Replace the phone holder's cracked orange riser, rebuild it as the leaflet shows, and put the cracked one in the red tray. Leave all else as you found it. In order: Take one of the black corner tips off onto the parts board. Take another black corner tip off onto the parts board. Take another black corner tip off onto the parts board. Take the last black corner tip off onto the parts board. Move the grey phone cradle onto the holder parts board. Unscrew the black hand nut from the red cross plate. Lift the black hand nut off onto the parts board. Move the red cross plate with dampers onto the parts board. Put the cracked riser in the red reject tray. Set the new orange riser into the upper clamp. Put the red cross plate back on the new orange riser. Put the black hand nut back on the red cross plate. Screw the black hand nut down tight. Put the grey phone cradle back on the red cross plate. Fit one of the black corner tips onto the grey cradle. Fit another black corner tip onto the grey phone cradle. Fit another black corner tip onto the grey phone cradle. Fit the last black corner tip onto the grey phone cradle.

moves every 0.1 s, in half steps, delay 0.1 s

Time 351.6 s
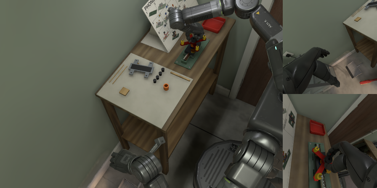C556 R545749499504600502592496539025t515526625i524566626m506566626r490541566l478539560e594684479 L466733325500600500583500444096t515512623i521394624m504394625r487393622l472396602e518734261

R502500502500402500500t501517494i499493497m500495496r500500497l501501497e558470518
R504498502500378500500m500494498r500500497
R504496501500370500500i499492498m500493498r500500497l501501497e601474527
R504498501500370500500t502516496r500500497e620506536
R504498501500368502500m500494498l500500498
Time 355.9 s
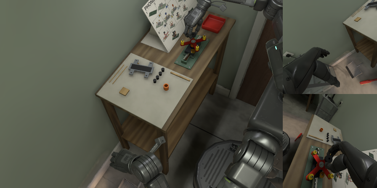C556 R542737496497600497419496442023t515528624i524567625m506566625r490543556l478542551e634700491 L467733325500600500583500444096t515512623i521394624m504394625r487393622l472396602e518734261

R440494434500542500500
R438498434500542500500e476476497
R438498434500542502500i498491498m500495499
R438496434500542502500
R440498434500542500500
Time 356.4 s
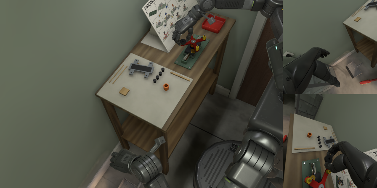C556 R527735481497600499404496472023t515528624i524567625m506566625r490543556l478542551e628695491 L467733325500600500583500444096t515512623i521394624m504394625r487393622l472396602e518734261

R440498434500542500500
R438498434500542502500
R438498434500542502500e424468478
R438496434500542502500e415462469
R440498434500544500500e408470462
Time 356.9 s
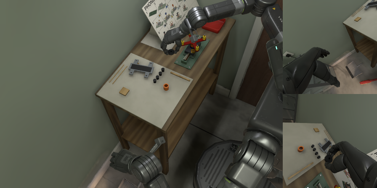C556 R511735465496600500400496507023t515529624i523567625m506566625r490543556l478542551e613689488 L467733325500600500583500444096t515512623i521394624m504394625r487393622l472396602e518734261

R440496434500544500500e407474456
R440502434500544500500t501515496i499490497m500494498e402480447
R434512431500542500500e397486436
R432526429500538502500e394498428
R434552429500528502500
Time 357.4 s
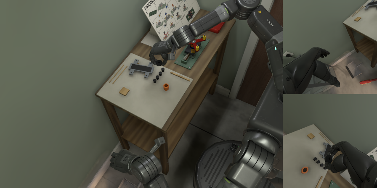C556 R496736449497600501409497541023t515528624i523567625m506566625r490543556l478542551e590683476 L467733325500600500583500444096t515512623i521394624m504394625r487393622l472396602e518734261

R442574436500518502500
R451590445
R456594450
R465584459e451548453
R474564468
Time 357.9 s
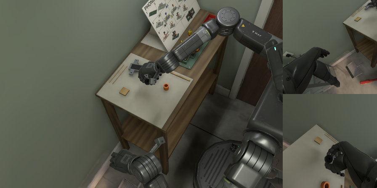C556 R481754434497600502416497554023t515528624i523567625m506566625r490543556l478542551e570692462 L466733325500600500583500444096t515512623i521394624m504394625r487393622l472396602e518734261

R486534482
hold
hold
R502498502
hold
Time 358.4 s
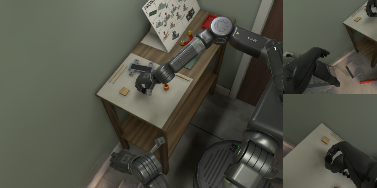C556 R477763429497600502416496554023t515528624i523567625m506566625r490543556l478542551e566697457 L467733325500600500583500444096t515512623i521394624m504394625r487393622l472396602e518734261

R502498500
hold
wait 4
R504496502
hold
hold
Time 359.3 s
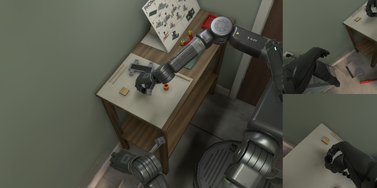C556 R477763429497600502416496554023t515528624i523567625m506566625r490543556l478542551e566697457 L467733325500600500583500444096t515512623i521394624m504394625r487393622l472396602e518734261

hold
R504510499
R504522497500500498500
R506530497
R504524499
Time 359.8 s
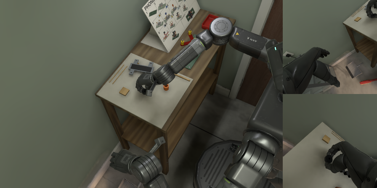C556 R477766429497600502416497554023t515528624i523567625m506566625r490543556l478542551e565698457 L467733325500600500583500444096t515512623i521394624m504394625r487393622l472396602e518734261

R504514501
hold
hold
Rt501512497i499493498m500495499
R502498500t500504499i500498499m500498499
